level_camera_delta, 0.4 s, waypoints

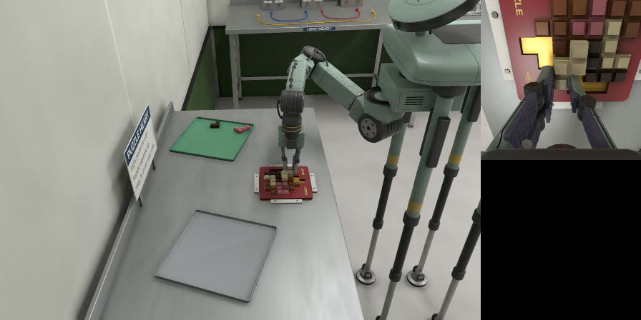R 132 815 1104, -1 100 0, -100 -1 4, 18. Base. Camera 1712, -3 58 82, 100 5 0

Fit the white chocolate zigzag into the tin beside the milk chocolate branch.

R500502500500500500497
